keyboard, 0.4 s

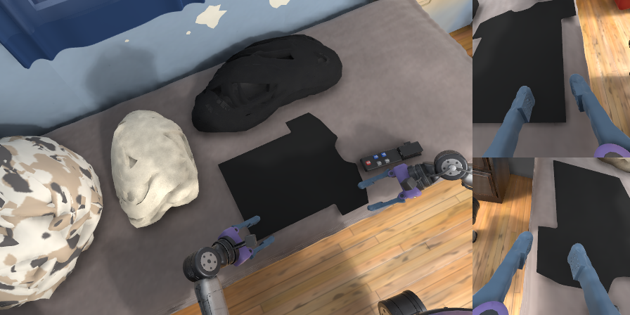R 314 894 282, -80 57 -18, -24 -4 97, 50. L 11 894 188, 67 57 48, 56 3 -83, 50. Camera 953, -6 91 42, 100 6 0

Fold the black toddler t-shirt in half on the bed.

R> d1 f27 w1 L> d1 f26 w1
